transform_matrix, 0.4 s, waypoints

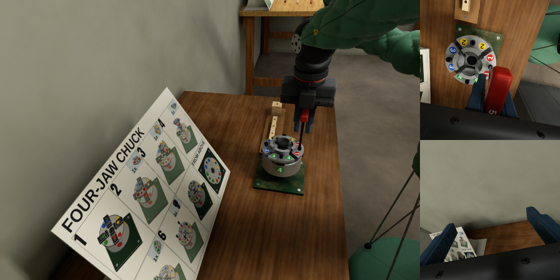R 551 -456 1308, 94 16 -29, 4 -93 -37, 110. L 530 -36 992, 0 0 -100, -96 28 0, 15. Camera 712 543 1416, 6 -79 -61, -100 -2 -8
right matrix: 0.333 0.043 0.942 0.551 -0.334 -0.929 0.161 -0.456 0.882 -0.368 -0.295 1.308; gripper: 0.110
left matrix: -0.276 -0.961 0.003 0.530 -0.961 0.276 -0.001 -0.036 0.000 -0.003 -1.000 0.992; gripper: 0.015

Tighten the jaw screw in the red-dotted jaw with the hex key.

right matrix: 0.332 0.044 0.942 0.552 -0.333 -0.929 0.161 -0.456 0.882 -0.367 -0.294 1.307
left matrix: -0.904 -0.429 0.000 0.532 -0.429 0.903 -0.005 -0.036 0.002 -0.004 -1.000 0.992; gripper: 0.000
